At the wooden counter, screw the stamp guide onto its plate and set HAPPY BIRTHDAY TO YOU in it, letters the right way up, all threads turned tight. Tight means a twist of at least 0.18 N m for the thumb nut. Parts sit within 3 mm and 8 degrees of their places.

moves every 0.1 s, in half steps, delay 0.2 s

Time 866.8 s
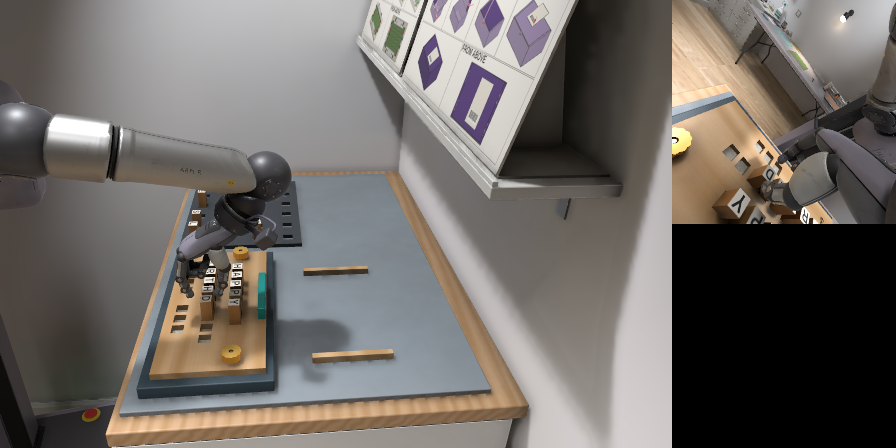C528 R455614414499600500401499488017t513519604i512560606m505537562r492533555e411553399

R501498600500536500500
R502498616500542500500
R500498624500544500500
R500498626500546500500
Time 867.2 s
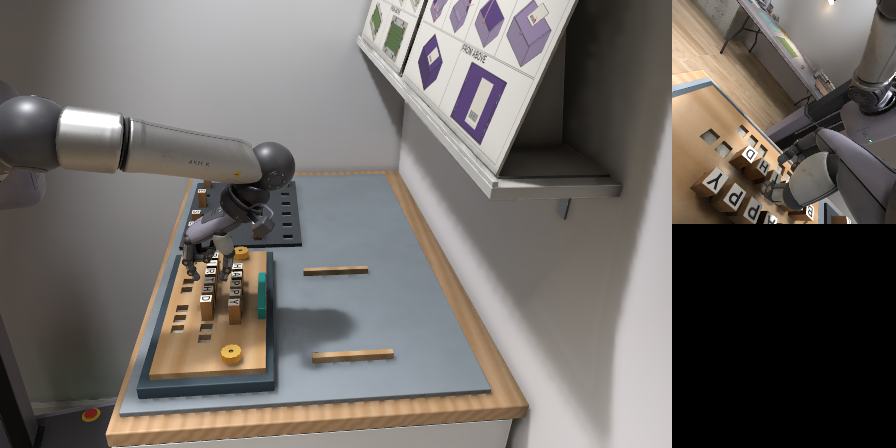C528 R455614429499600500400499507017t513519604i512560606m505537562r492533555e414551404

R500498626500548500500
R500498626502548500500
R500498626502548500500
R500498624502546498500e517498540
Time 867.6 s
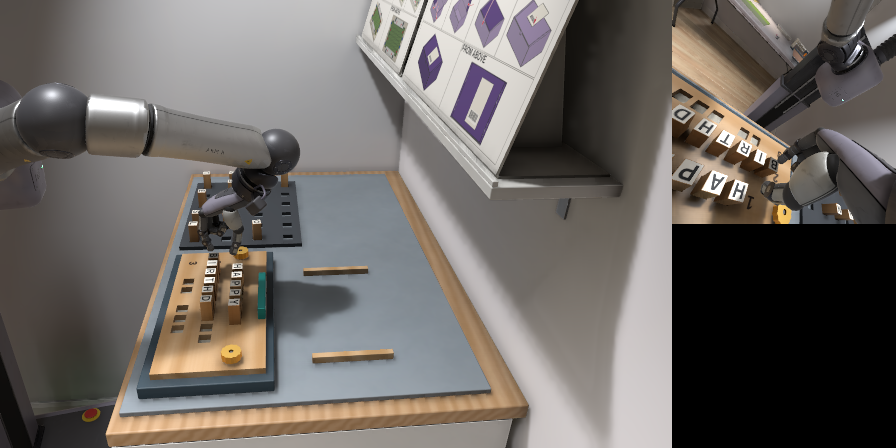C528 R456614451499600499406499534017t513519604i512560606m505537562r492533555e418550412

R500498624500546498500e516498542
R500498626500546498500
R500498626500548498500
R502498627502548498500
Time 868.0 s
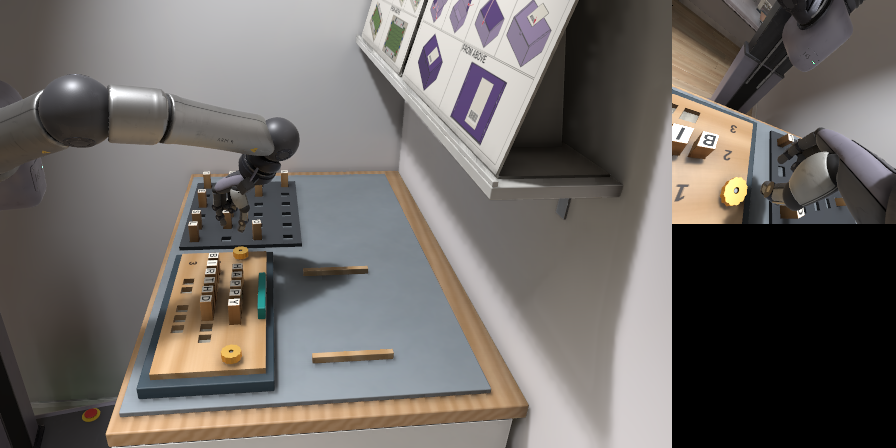C528 R456614469499600499417500555017t513519604i512560606m505537562r492533555e421549420

R502498627502546498500
R502498627502546500500
R500498626500546500500
R500498624500546498500
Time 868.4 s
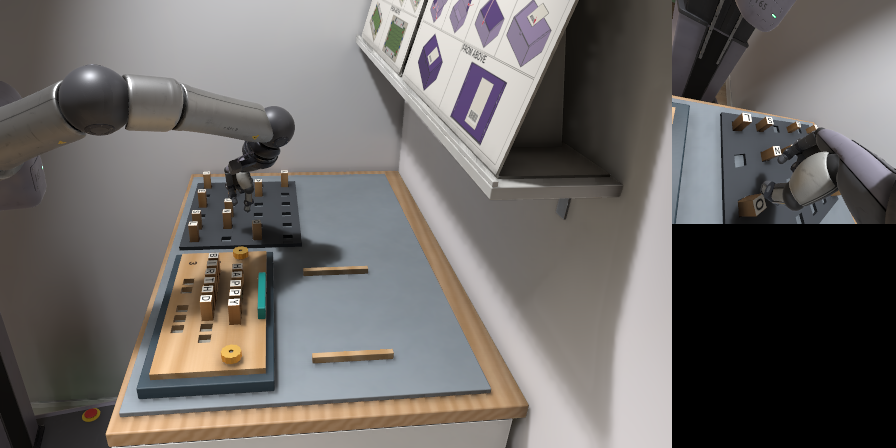C528 R457614491499600500435500576017t513519604i512560606m505537562r492533555e423547429

R500498626500546498500
R500498626500546498500
R500498624500546498500
R502498618500544498500
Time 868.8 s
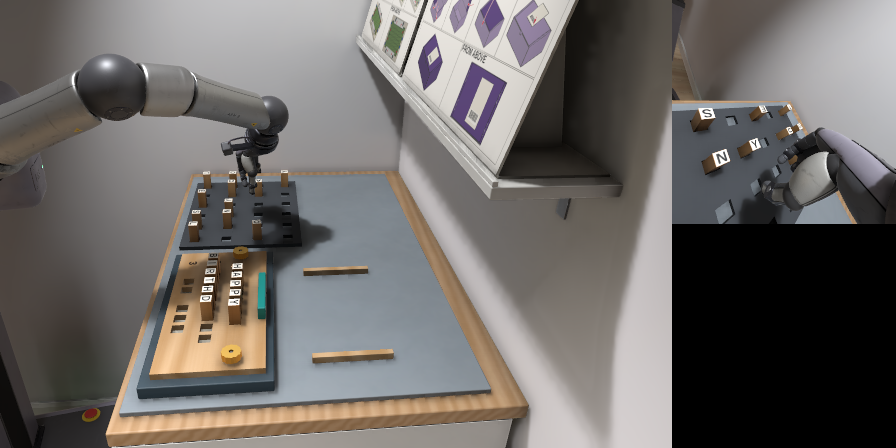C528 R457614515499600500461500592017t513519604i512560606m505537562r492533555e423546442

R500498604500540498500
R501498580502530498500
R500502553502520498500
R499510526
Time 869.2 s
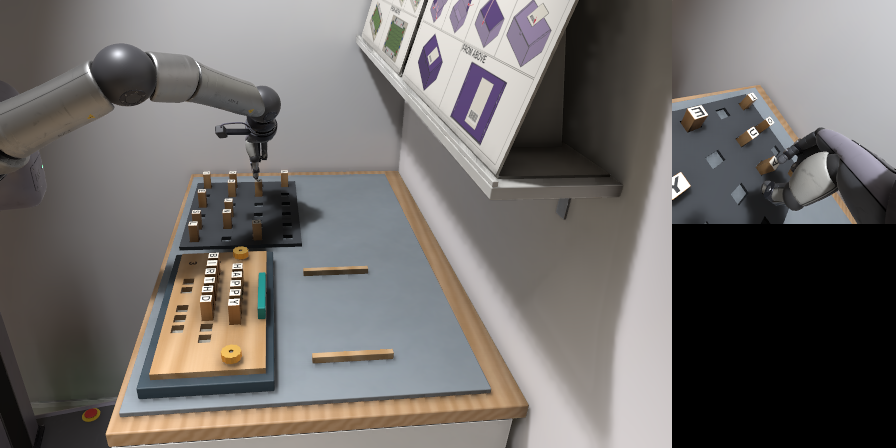C528 R457614532499600499482500598017t513519604i512560606m505537562r492533555e421545456

R498524510
R500542502
R498552500
R498550500
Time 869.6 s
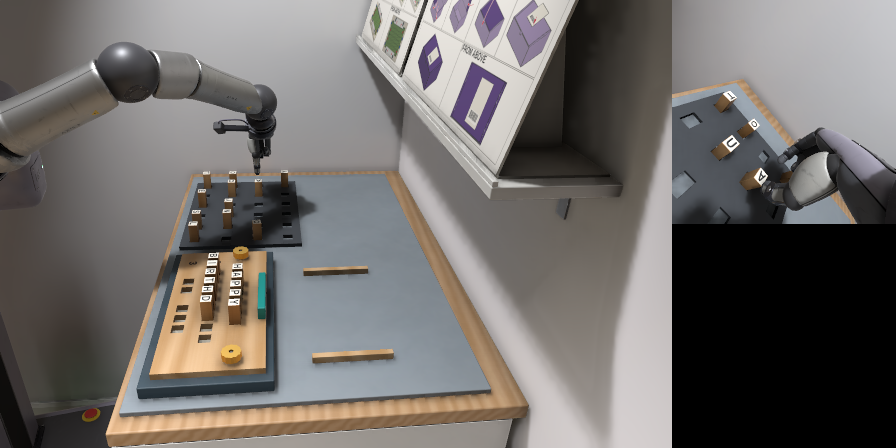C528 R458617536500600500488500599017t513519604i512560606m505537562r492533555e422547458

R498536500
hold
R498506502
R498500502
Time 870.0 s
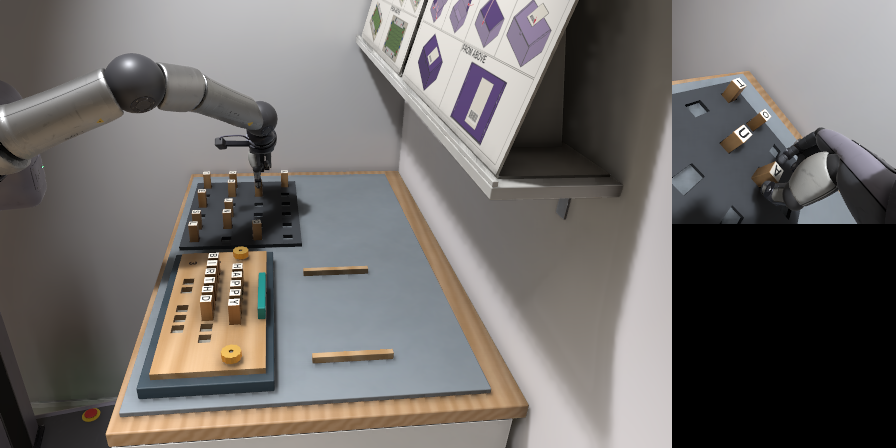C528 R458624536500600500488500599017t513519604i512560606m505537562r492533555e423551459

hold
hold
Rt500505500i501492499
R500498502498498500500
hold
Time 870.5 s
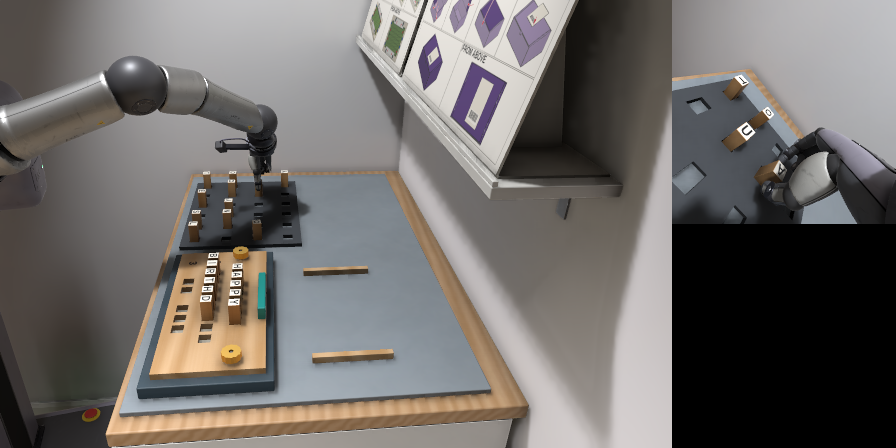C528 R458625536500600500488500599015t513520604i512558606m505537562r492533555e423551459

Rt500504500i500496500
R498498500500498500500i500496500
Rt500504500
Rt500504499i500496499
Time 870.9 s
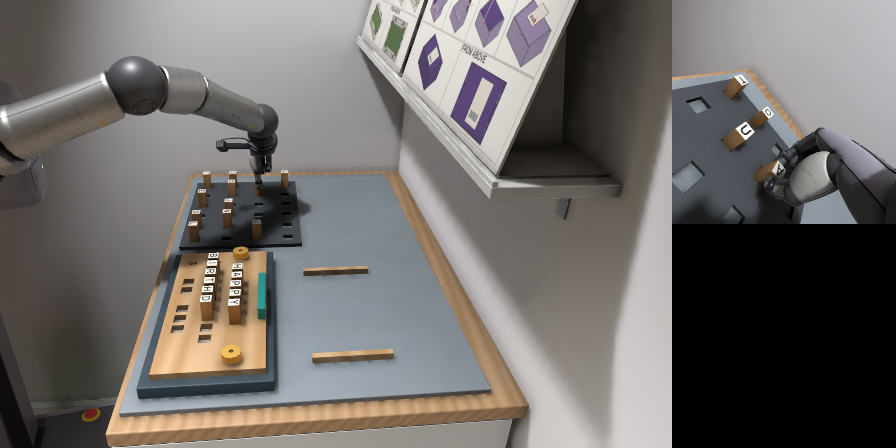C528 R458625537500600500487500599007t513524605i513552606m505537562r492533555e423551460

R498496500t501509497i502491497m500500498r500500498
R496482499t501513496i502487495m500500497
R497464495500498500500t501513496r500500497
R498436479500492500500t501514496i502486495m500500497
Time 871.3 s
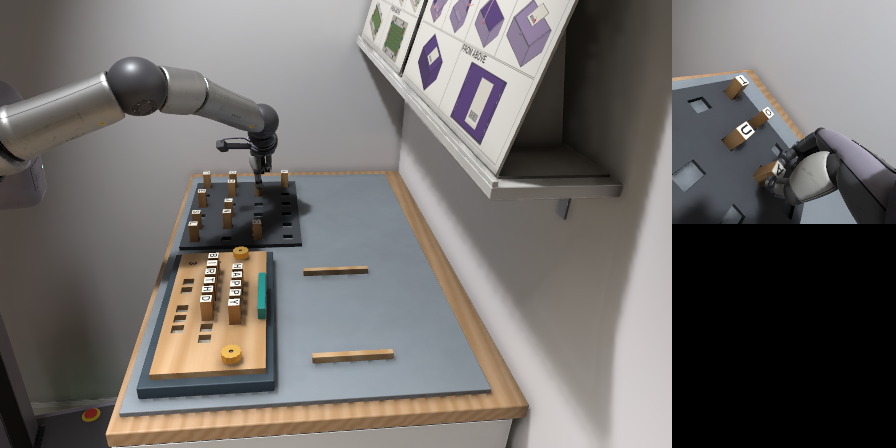C528 R458624536500600500487500599005t513526604i513550605m505537561r492534554e423551459

R498416457500484500500r500500498
R498412426500474500500m500500497r500500498
R497422400500466500500
R496448383500460500500i502487495m500500497r500500498
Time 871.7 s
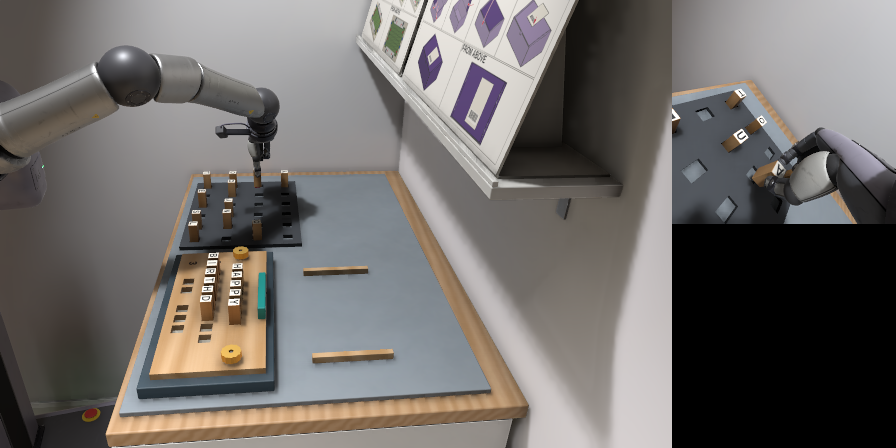C528 R458610528500600500476500597005t513526604i513550605m505537557r492534551e422545453

R496472375500458500500
R496490373500456500500m500500498r500501498
R496498371500454500500
R496500371498454500500m500501498r500501498
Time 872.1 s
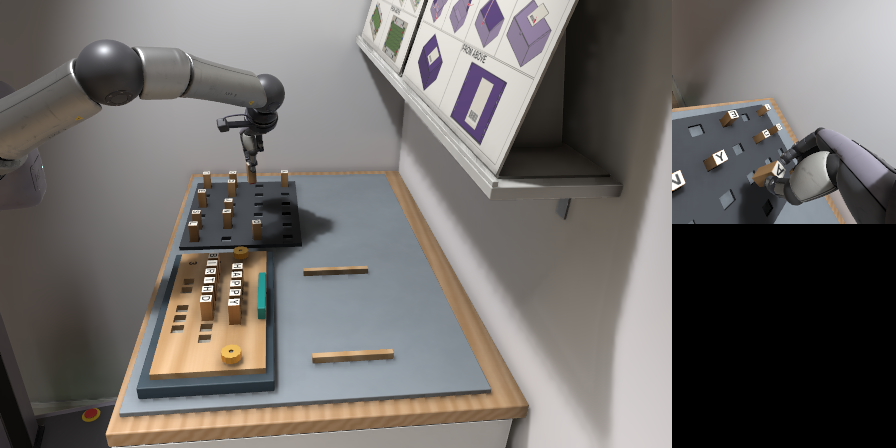C528 R458605510500600501456500590005t512526604i513550605m505537555r492534549e422543438

R496500371498454500500
R496500371498456500500
R496500371498456502500
R496500371498456502500r500501500
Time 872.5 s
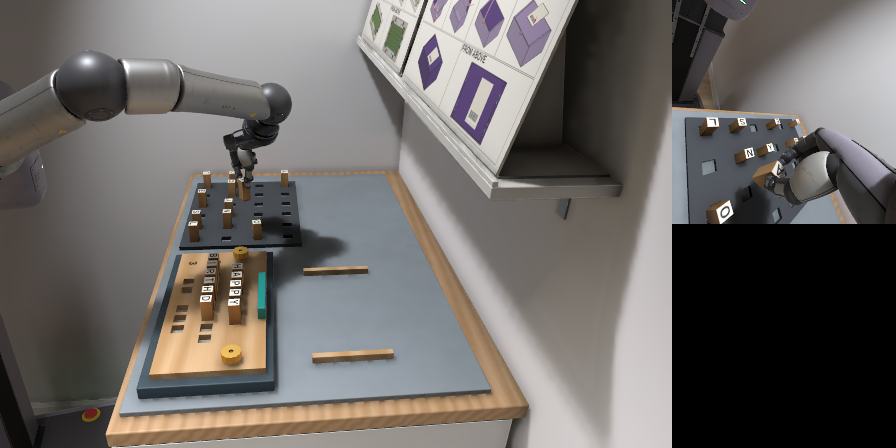C528 R457605487501600501434500575006t512526604i513550605m505538553r492535547e420544425

R498500371498454502500
R498500373500454500500
R498500373500454500500
R496500371498456500500
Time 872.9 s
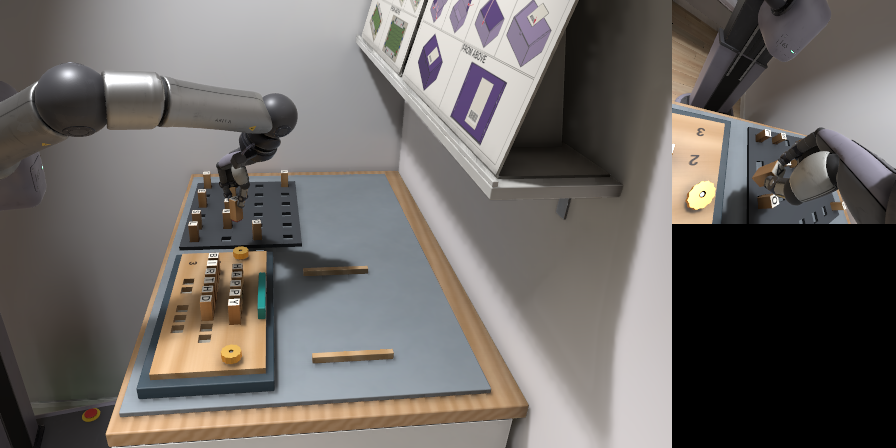C528 R457605465500600501417500555006t512526604i513550605m505538553r492536547e418547416

R496500371498456500500
R496500371498456500500
R496500371498454500500
R496500371498454500500
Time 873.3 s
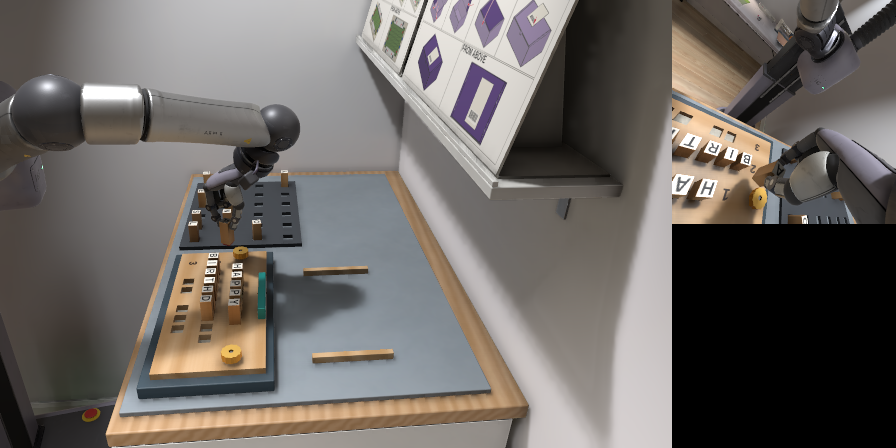C528 R457605440500600501404500529006t512526604i513550605m505538553r492536547e415548408

R496498373498454502500
R497500377498456502500
R498498384498460502500
R498500404498466500500
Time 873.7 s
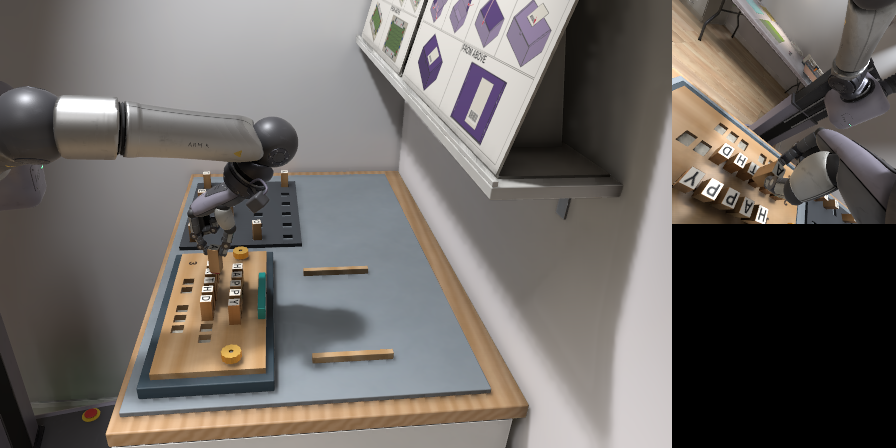C528 R456605421500600501400500505006t512526604i513550605m505538553r492536547e411550401

R498500428498474500500e487498485
R498504459
R499512482
R499528496498498500500
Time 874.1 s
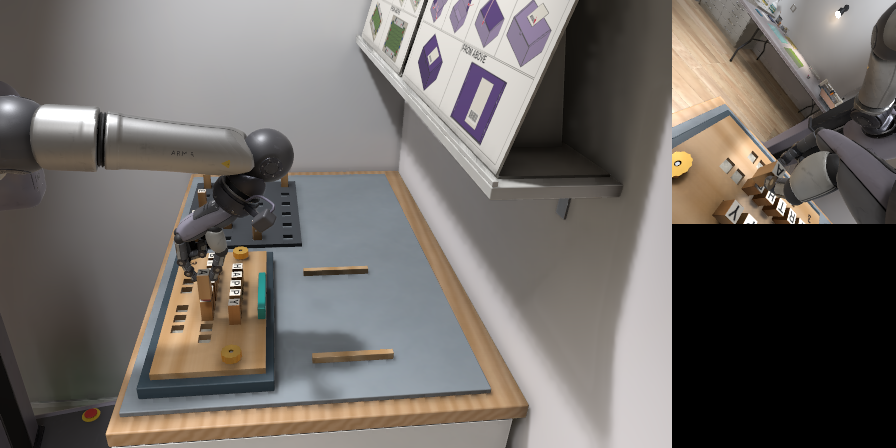C528 R456606407500600501401500489006t512526604i513550605m505538553r492536547e409551398

R498544500
R498546502
R498538502
hold
